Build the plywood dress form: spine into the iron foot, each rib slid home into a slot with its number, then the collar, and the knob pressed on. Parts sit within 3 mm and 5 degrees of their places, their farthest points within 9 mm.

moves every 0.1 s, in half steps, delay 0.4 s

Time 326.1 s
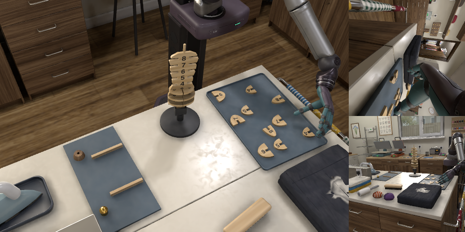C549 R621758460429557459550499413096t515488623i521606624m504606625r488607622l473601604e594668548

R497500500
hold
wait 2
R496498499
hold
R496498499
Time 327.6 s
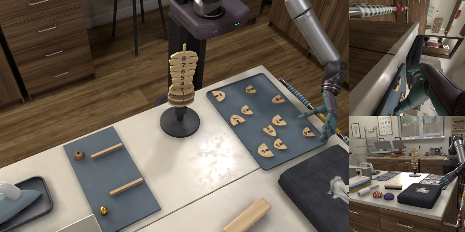C549 R625763459428559463545500411096t515488623i521606624m504605625r488607622l473601604e596673546

Rm501496488l502488465
Rm500499493l500501484
hold
Rt500512502i500483502m500500497r500500498l500501497
hold
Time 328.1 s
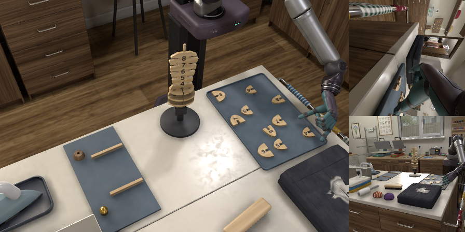C549 R625762459428559463545500411072t515488623i515605624m506544580r489540571l479538569e596673546

Rt500513501i500486501
Rt500510500i500490500
Rt500509500i500497500
Rt500509499i500497499
Rt500499500i500499500
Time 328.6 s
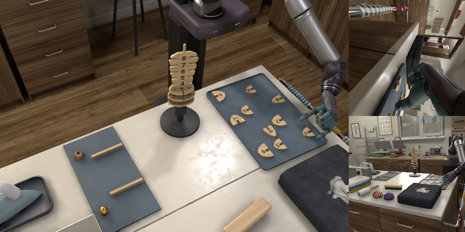C549 R625762459428559463545500411053t515499625i515590626m506544575r490540566l478539560e596673546

Rt500502500i500493500m500500498r500500499l501500499
Rt499500500i500499500m500500499r501500500l501500500
Rt500506500i500496500l500500499
Rt500502500i500501500m500500501r500500501l500500501
Rt500501500i500497500l500499500
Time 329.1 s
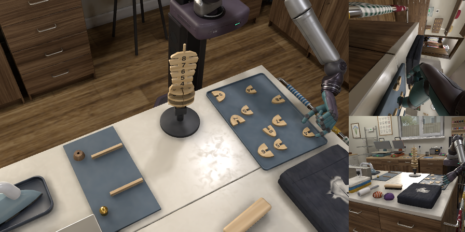C549 R625762459428559463545500411040t515508625i515583625m506544574r490540566l478539560e596673546

Rt500501500i500501500l500500501
hold
hold
Ri500501500
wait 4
R497502500
R497508500
R497516500
R497526500
R497530500500498500500
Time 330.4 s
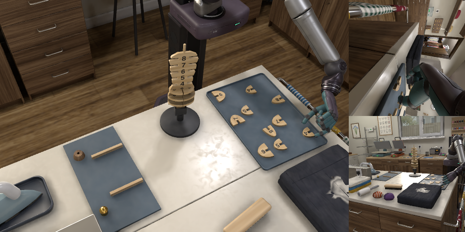C549 R625762459428559463545500411034t515513625i515580626m506544574r490540566l478539560e596673546

R500528500
R499520501
hold
R496506502
hold
